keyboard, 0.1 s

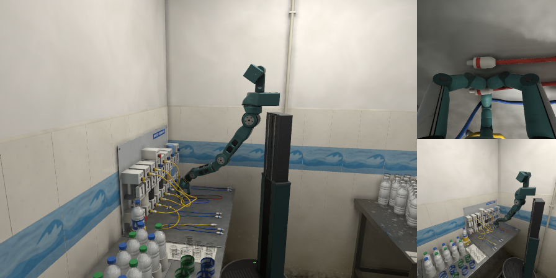R -201 849 1887, -18 98 -1, 81 14 -57, 11, tips 0 -10 134, 9 5 134, -18 10 135. Base. Camera 849, 0 20 98, 100 -1 0

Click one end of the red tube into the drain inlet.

> x11
